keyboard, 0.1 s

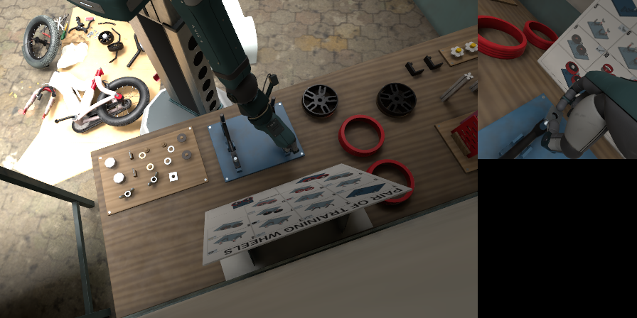R 73 781 331, 13 99 10, 62 -1 -78, 10, tips 17 29 107, 18 63 108, 6 44 67. Base. Camera 825, -7 94 34, 100 7 0

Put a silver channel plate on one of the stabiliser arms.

> a1 f1 i1 e2 l2 x4
